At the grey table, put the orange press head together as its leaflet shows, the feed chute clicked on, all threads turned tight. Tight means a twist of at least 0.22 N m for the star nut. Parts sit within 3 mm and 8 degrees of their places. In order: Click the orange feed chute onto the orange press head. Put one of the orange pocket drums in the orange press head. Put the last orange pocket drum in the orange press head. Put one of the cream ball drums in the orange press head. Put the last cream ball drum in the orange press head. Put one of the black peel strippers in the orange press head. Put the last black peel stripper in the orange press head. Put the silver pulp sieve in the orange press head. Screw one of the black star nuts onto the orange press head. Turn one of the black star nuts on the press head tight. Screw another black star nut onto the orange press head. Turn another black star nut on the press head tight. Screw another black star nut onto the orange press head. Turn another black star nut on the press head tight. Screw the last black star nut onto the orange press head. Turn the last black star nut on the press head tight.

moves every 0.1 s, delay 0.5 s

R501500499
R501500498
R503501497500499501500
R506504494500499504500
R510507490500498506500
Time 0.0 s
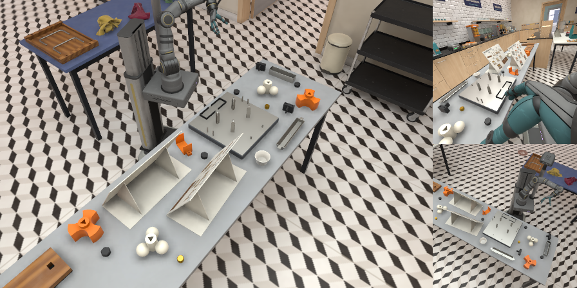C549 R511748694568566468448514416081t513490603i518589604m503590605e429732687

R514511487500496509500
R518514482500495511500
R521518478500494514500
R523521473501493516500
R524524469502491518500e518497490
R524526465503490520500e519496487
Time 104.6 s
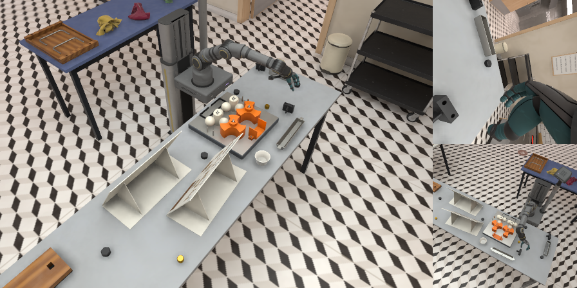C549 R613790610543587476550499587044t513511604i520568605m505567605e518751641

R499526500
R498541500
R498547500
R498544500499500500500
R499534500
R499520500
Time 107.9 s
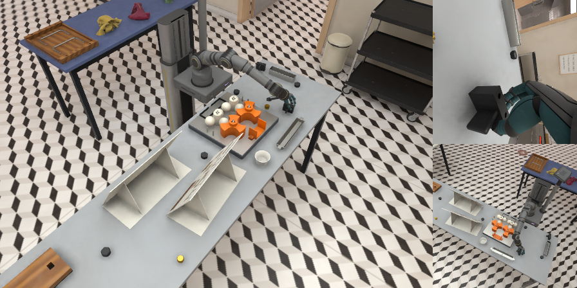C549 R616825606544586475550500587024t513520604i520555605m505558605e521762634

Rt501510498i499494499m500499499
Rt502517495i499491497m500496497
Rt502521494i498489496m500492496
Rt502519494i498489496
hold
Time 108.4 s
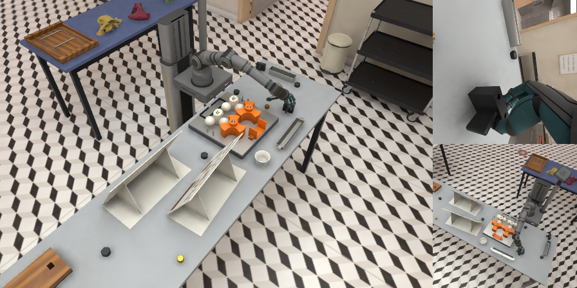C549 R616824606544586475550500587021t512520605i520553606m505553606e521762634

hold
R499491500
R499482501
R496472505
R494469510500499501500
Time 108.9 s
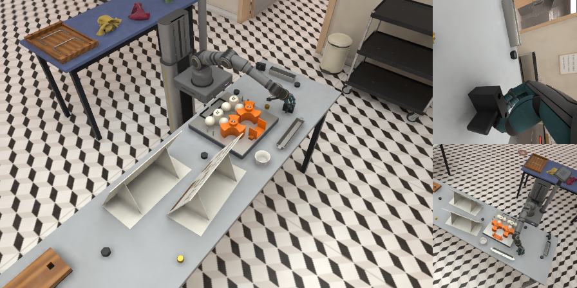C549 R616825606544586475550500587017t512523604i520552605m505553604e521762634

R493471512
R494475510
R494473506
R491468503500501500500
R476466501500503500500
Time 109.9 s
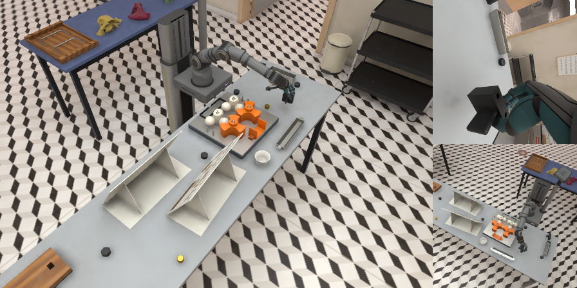C549 R612806611543587475550500587017t513523604i520552605m506553604e514749640

R451481501500506501500
R462486501500504501500
R478492500
hold
hold
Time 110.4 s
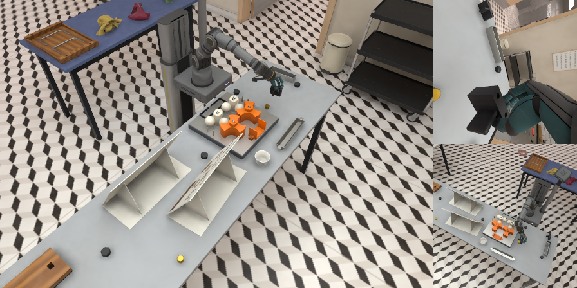C549 R588794611542586471557500582017t513523604i520552605m506553604e496733652

hold
hold
B497497500
B487490500
B473481500
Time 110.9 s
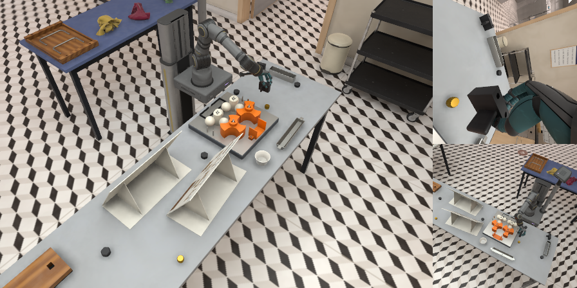C549 R576789612540586469561500579017t513523604i520552605m506553604e490730658

B463473500
B460470501
Rm499493498 B464473501
R501500500 B473480500
R502500500500501500500 B486490500
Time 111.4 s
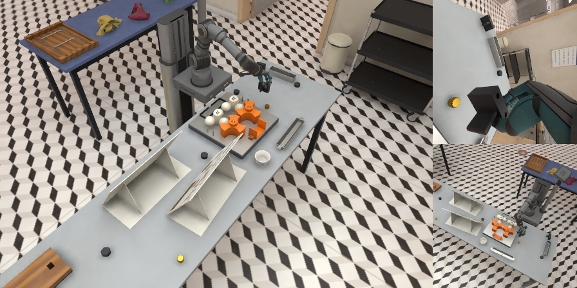C549 R570790612539587470561500579017t513523604i520552605m506553604e484730658

hold
hold
R501500500
hold
hold
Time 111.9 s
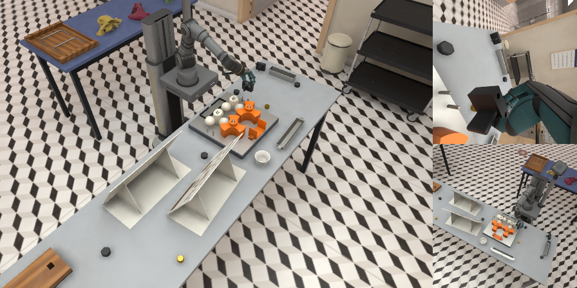C549 R549789612540586469561500579017t513523604i520552605m505553605e464730659

hold
R500513499501501501500
R500526499503501502500
R500534499504501503500
R501531500503501503500
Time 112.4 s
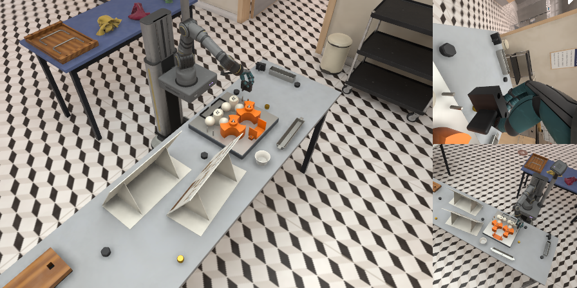C549 R550789612540586469562500579017t513523604i520552605m505553605e465730659

R500521500
hold
hold
hold
hold
R500502500
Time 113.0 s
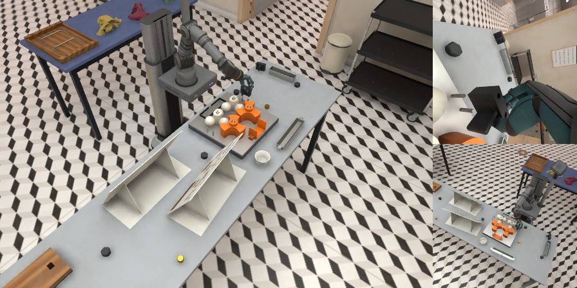C549 R550801612536589472563499578017t513523604i520552605m505553605e467731655

R500504500500499499500
R500506500
R500506499499499498500
R500506499499500499500
R500506500
R500506500
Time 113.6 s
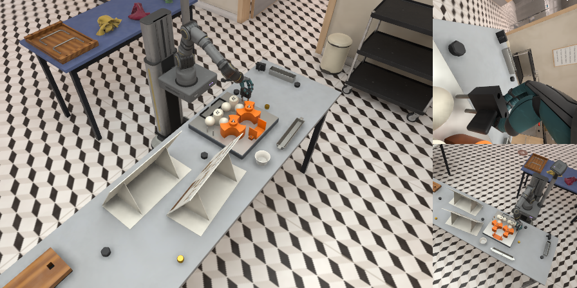C549 R550802613536589472563499578017t513523604i520552605m505553605e467731655

R500507500
R500507499
R500507499
R500506500
R500506500
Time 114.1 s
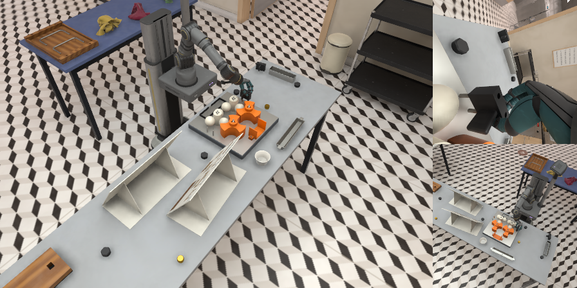C549 R550805612538588471562499578017t513523604i520552605m505553605e467732654

R499506500
R500506499
R500506499
R500506499
R500507500
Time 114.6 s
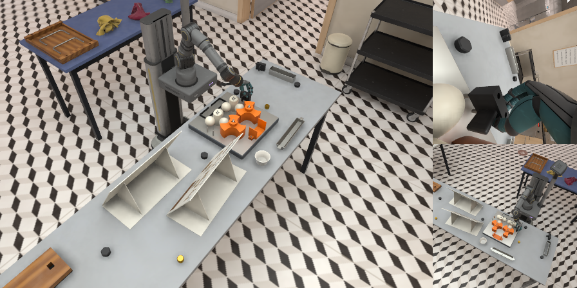C549 R550809612538588471562499578017t513523604i520552605m505553605e467732653

R499507500
R500506500
R500506500
R500506500
R500506499
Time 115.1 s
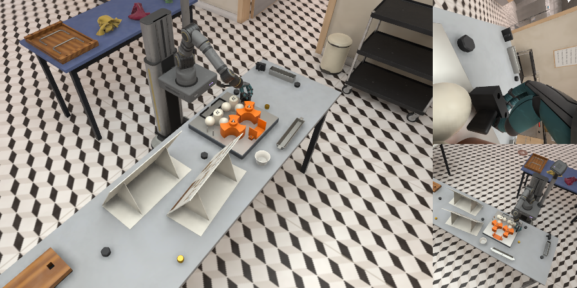C549 R550811612538588471562499578017t513523604i520552605m505553605e468733651

R499504499
hold
hold
hold
Rt501514496i499491497m500495498
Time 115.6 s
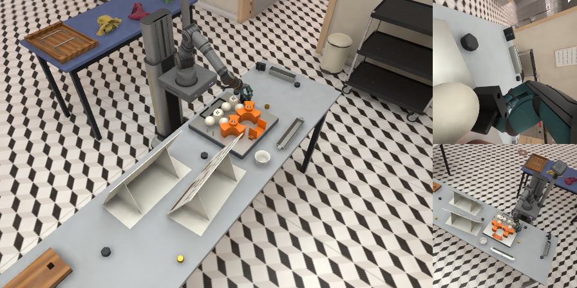C549 R550814612538588471562499578017t513523604i520552605m505553605e468734650

Rt500505499i500497499m500498499
Rt500499500i500501500m500501500
Rt500499500i500501500m500501500
Rt500498500i500502500m500502500
Rt500498500i500502500m500502500
Rt500494500i500507500m500507500
Ri500508500m500507500
Rt501497500
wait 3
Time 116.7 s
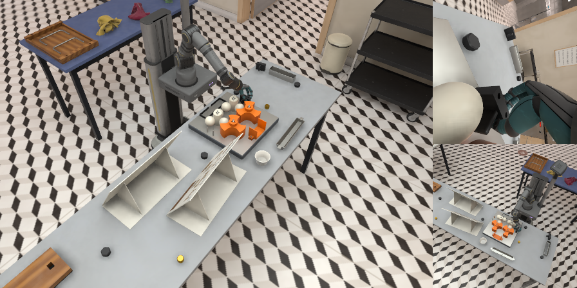C549 R550815612538588471562499578023t512520604i520555606m505556605e468734650

hold
R500499500
R500497500t500498500i500502499m501503500
R501486501t500495500i500505499m501506500
R502475506501499501500i500505500
R508473522503498504500m500503500
R513480541506497508500
R518489554508496510500
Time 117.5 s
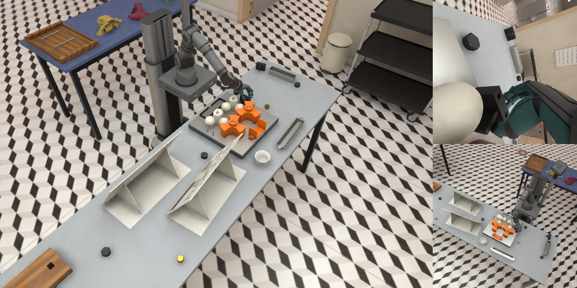C549 R550815612538588471562499578034t513516604i520563606m505562605e468734650

R519494560508496511500
R519497561508495511500
R519498562508495511500
R518499562508495511500
R517499562508495512500
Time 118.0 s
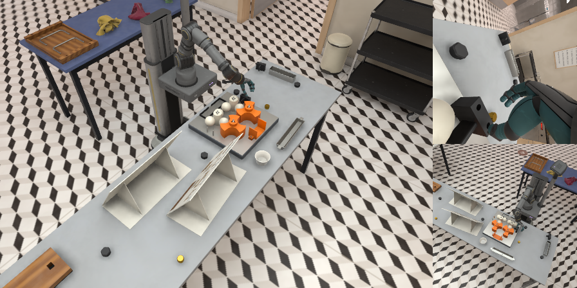C549 R554806624532592477560499580044t513511604i520568605m506568605e468731656

R516499562508495512500
R515499562508495512500
R515499562508496511500
R515499562507496511500
R515499562507495512500
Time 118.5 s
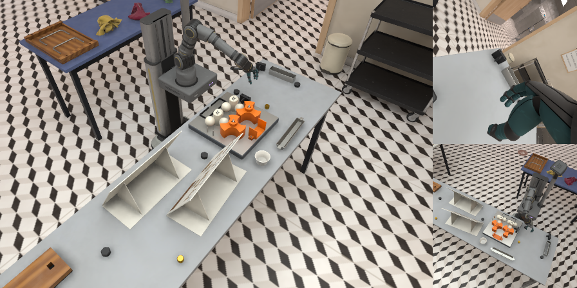C549 R560805650518598489555500584044t513511604i520568605m506568605e473732660

R516499562507495512500
R517499562507495512500
R517499562506496512500
R517500562506496512500
R516503558506496511500
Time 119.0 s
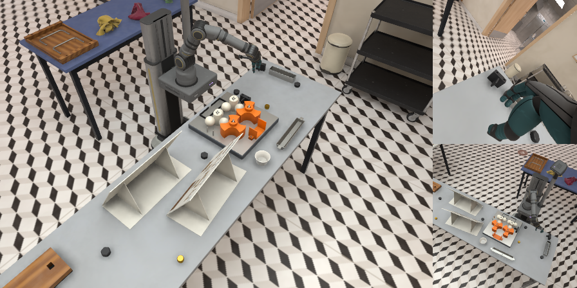C549 R566805678500600500549500587044t513511604i520568605m506568605e483735661

R511513542505497508500
R506521523
R502518508
hold
hold
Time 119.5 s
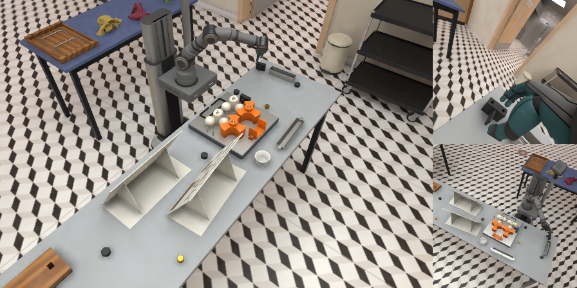C549 R573805706480598509542501591044t513511604i520568605m506568605e500746666

hold
hold
hold
hold
R499499498
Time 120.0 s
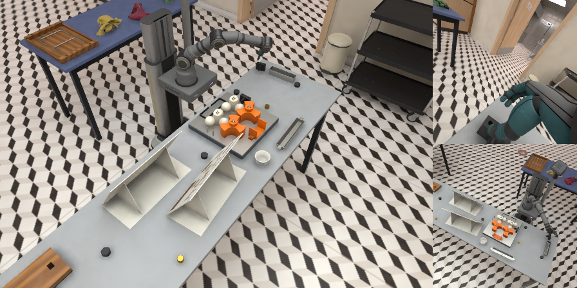C549 R575811715474596511541500591044t513511604i520568605m506568605e504751668

hold
hold
R499499499
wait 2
R499509499500499500500
R498520500
R498527500
R499527500
R499524499
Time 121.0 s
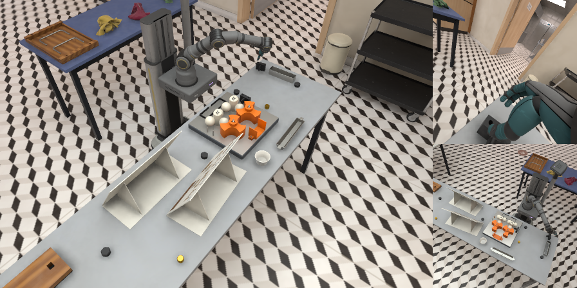C549 R575811714475596511541500591044t513511604i520568605m506568605e504750668

R500520499
R499512499
hold
hold
R500499499t500504500i500497500m500497500
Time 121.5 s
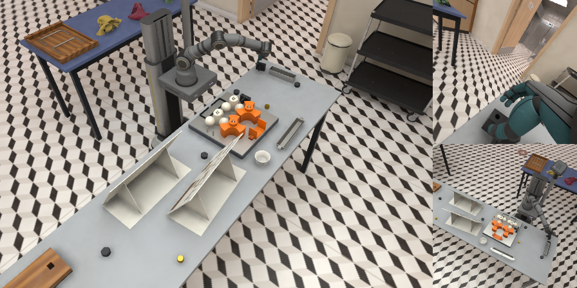C549 R575822715474596511540500592044t513511604i520568605m506568605e506753667

Rt500506500i500495500m500495500
Ri500495500
Rt500504500i500495500m500495500
Rt500504500i500495500m500495500
Ri500495500
Rt500503500i500495500m500495500
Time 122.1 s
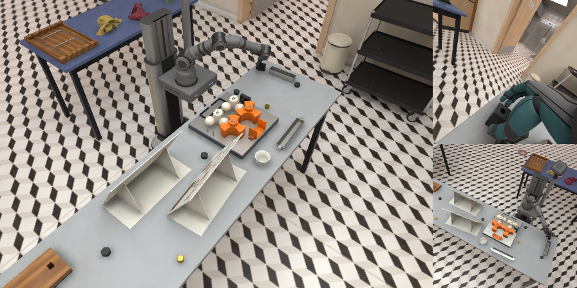C549 R575824715475596511540500592041t513513604i520567605m506566605e507754667

Rt500503500i500494500m500495500
Rt500504500i500494500
Rt500504500i500494500m500495500
Rt500504500i500494500m500495500
Rt500499500i499499499m500495500
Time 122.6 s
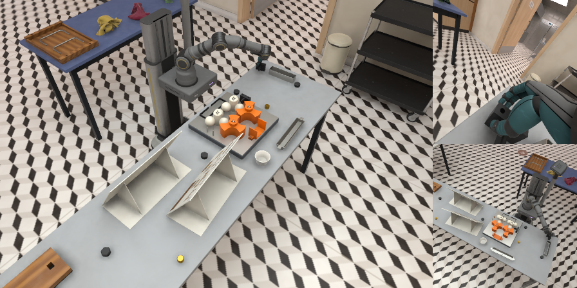C549 R575824715475596511540500592027t513519604i520559605m506559605e507754667

Rt500507499i499496499m500498499
Rt501515496i498493498m499496498
Rt502522493i498491497m499494496
Ri498490496
Ri499488496m500491496
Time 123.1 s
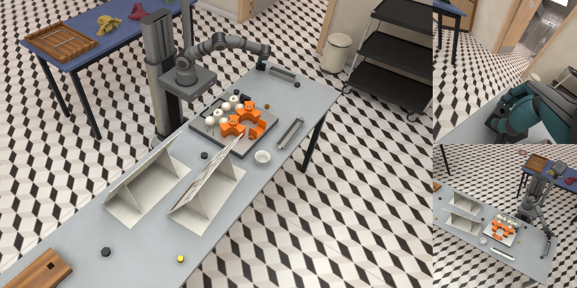C549 R575824715475596511540500592019t513521605i521552606m506553606e507754667

Rt502519494i499488496
hold
hold
R499485497501501500500
R498472492501504500500
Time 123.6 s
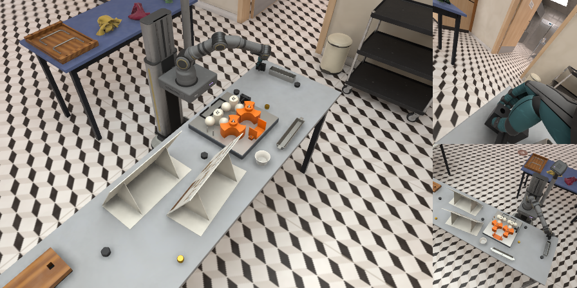C549 R575824715475596511540500592017t513523604i520552606m505553605e507754667

R496468480500510500500
R493474467500517500500
R492481458500522500500
R492483455500523500500
R492485455500524500500
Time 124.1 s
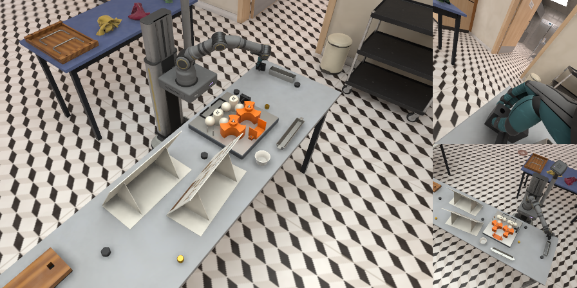C549 R575822714475596511540500591017t512523604i521552606m506553605e505753666

R492485456500523500500
R491486455500524500500
R491485455500523500500
R491485455500523501500
R492485455500523501500
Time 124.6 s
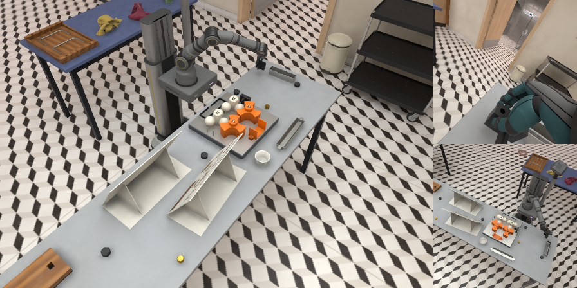C549 R572811698480596519567499575017t512523604i521552606m506553605e493741662

R492486455500524501500
R492486454500524500500
R492485454500523500500
R492485454500523500500
R493485454499523500500t504520493
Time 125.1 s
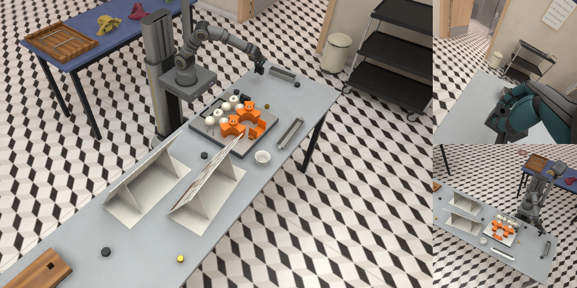C549 R569805678487596525589500546017t512523604i521552606m506553605e480733662

R493486453499524500500
R493486453499524500500
R493486452500524500500
R493486453500523500500
R492485453500523500500
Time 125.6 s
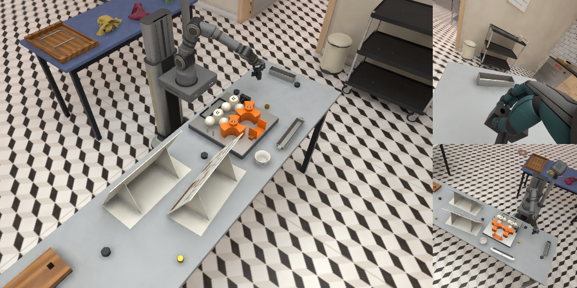C549 R566799660496596528599500515017t512523604i521552606m506553605e472730665

R489485454500523500500
R486485455500524500500
R483486458500524500500
R479486459499524500500
R475486461499524500500
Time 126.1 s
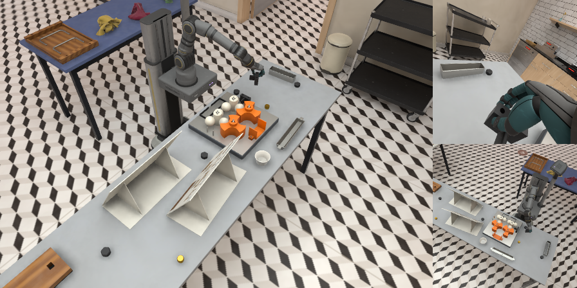C549 R564793640506596527598500479017t513523604i521552606m506552605e468729666

R471485463500523500500
R467486464500523500500
R464485465500523500500
R462486467500524501500
R461486467500524501500
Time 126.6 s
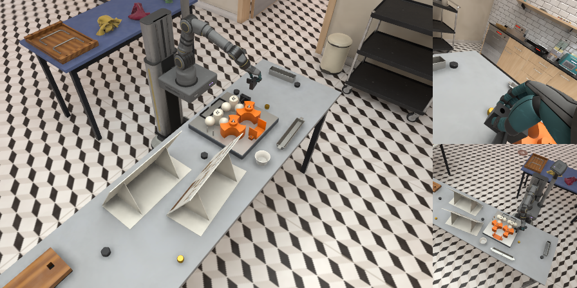C549 R557787621516596523584500445017t513523604i521552606m506552605e464728668

R461486467500524501500
R462486467500523500500
R463485467500523500500
R465486466499524500500
R467486465499524501500
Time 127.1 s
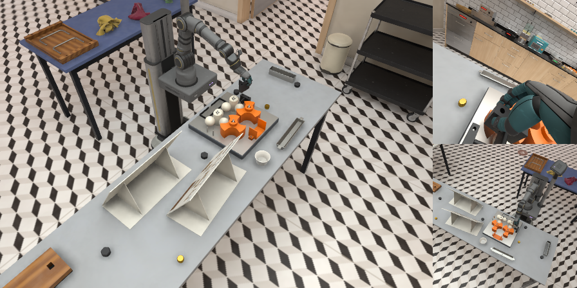C549 R541780603523596516556500417017t513523604i521552606m506552605e459727672

R470486465500524501500
R471486464500523501500
R473486463500524500500
R475486462500524500500
R477486462500524500500
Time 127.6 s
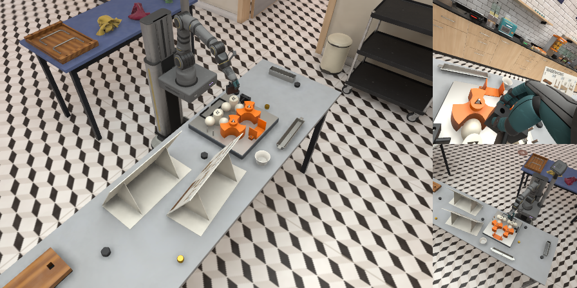C549 R526775590528596507526500404017t513523604i521552606m506552605e457726673

R478486462500523500500
R478486463499523501500t502520494
R478487462499524501500
R479489462499524500500
R479495462500524500500
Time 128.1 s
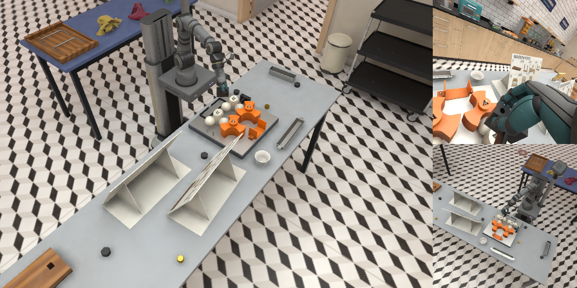C549 R514769574528596498490500400017t513523604i521552606m506552605e460727667

R480505464500522500500
R484525473500517500500
R491545483499510500500
R496557493
R499560498
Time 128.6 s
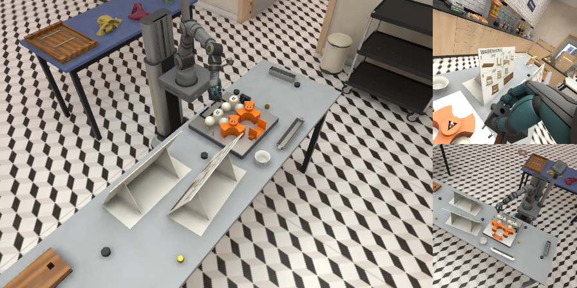C549 R504763556525596488456500410017t513523604i521552606m506552605e467732654

R500559500
R500556500
R500548501
R500538500
R499523500
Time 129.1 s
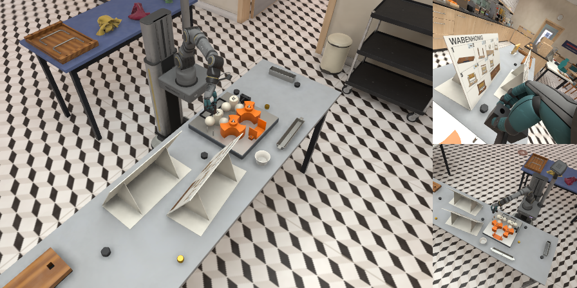C549 R499781547522596483439500421017t513523605i521552606m506552605e470735649

hold
hold
hold
hold
hold
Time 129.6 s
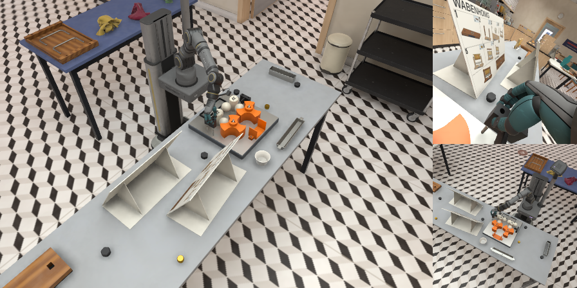C549 R499800547522596483439500421017t513523605i521552606m506552605e473736647

R501499500
R501500501
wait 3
R500500499501501501500
R500501498501502501500
R500503498502503501500
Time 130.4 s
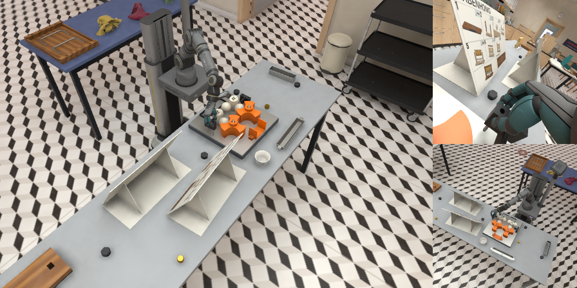C549 R499802547522596483439500421017t513523605i521552606m506552605e473736647

R499505498
R499506498502502501500
R499506498
R500506499
R500507500
R500507500
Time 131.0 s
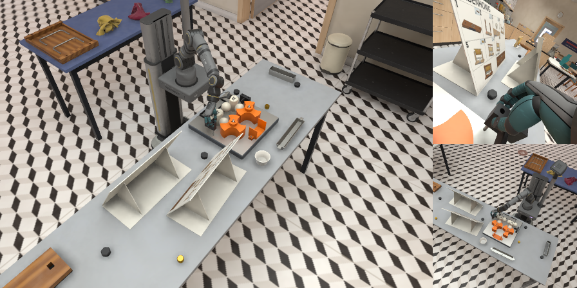C549 R499802547521596484437500422017t513523605i521552606m506552605e474737646

R500506500
R499506500
R500506500
R500507500
R500507500
